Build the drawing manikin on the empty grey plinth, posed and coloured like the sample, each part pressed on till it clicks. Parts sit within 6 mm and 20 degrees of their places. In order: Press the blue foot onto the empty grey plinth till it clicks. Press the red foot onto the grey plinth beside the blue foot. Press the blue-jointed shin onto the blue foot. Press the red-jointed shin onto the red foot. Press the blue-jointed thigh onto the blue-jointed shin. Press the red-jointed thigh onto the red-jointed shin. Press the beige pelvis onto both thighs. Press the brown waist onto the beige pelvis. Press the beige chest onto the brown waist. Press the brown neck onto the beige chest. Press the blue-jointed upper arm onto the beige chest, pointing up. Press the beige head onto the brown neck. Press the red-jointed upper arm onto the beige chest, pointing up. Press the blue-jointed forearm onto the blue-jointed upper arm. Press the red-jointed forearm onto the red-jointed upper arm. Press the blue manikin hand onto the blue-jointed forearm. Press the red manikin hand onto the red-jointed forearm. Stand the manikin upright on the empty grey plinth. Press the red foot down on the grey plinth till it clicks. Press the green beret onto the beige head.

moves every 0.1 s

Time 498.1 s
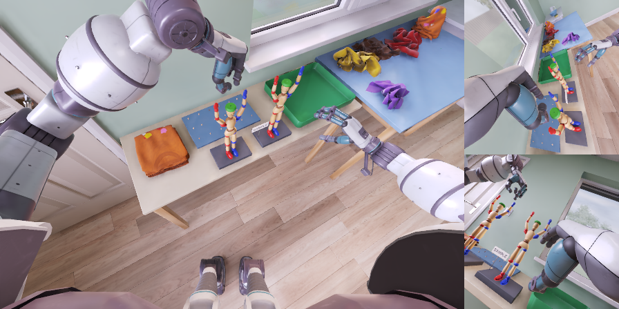C562 R596655363436551557462414534100t522498653i534618654m509618654e660597231 L503596356500600500439500421024t525468647i522402659m508446593e388594308

Lt497543506
Lt499520498
Lt500508498
hold
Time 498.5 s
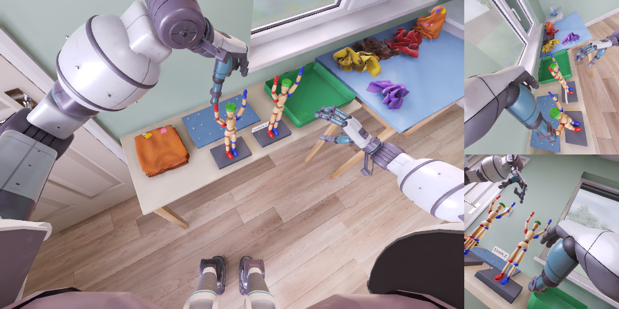C562 R596655363436551557462414534100t522498653i534618654m509618654e660597231 L502596356500600500439500421083t522512652i521371653m508446593e388594308

hold
L501500500500499500500t500493501i500503501
L501500499t500490502i500507502
L502500499500498500500t500491501i500510501
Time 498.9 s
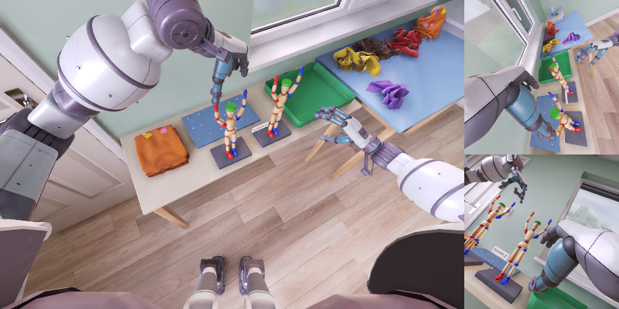C562 R596655363436551557462414534100t522498653i534618654m509618654e660597231 L503596356500600500439500420077t522507653i521375654m508446593e388594308

L501500499t500494500
L501500499i500504500
L500501500t499499500
L500504500t500492501i501510501m500500498
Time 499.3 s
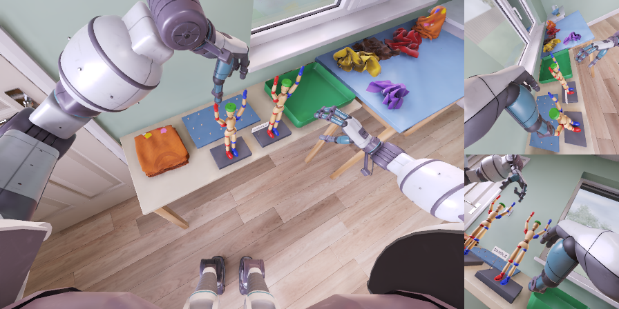C562 R596655363436551557462414534100t522498653i534618654m509618654e660597231 L503596355500600500440500420067t522501653i521383655m508446593e389594308

L500507500t500498500i500501500m500500501
L500512500t500496500i500502500m500500501
L500515500t500502499i500497499m500500501
L500517500t500502500
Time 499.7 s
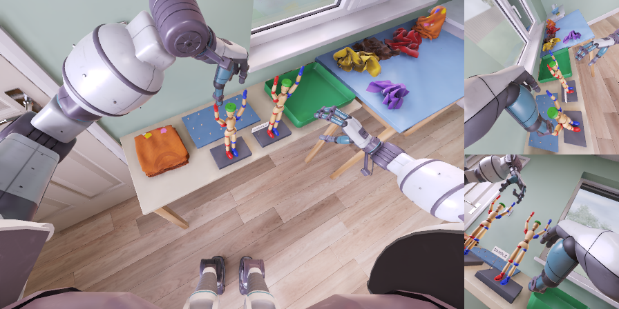C562 R596655363436551557462414534100t522498653i534618654m509618654e660597231 L503599355500600500441500420061t522497654i522386655m508446593e388596307

L500516500
L500516500
L500516500
L500516500
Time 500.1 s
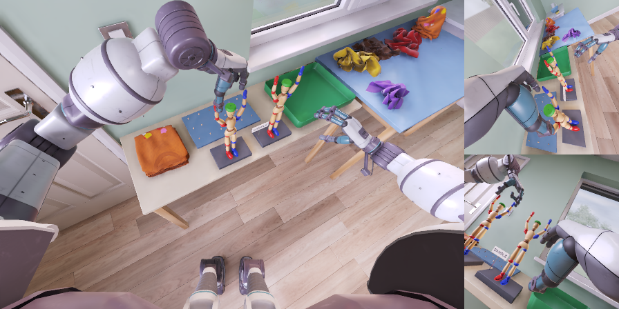C562 R596655363436551557462414534100t522498653i534618654m509618654e660597231 L503607355500600500440500420064t521499653i522385654m508446593e387599304

L500516500
L500514499
L500510500
L500505500
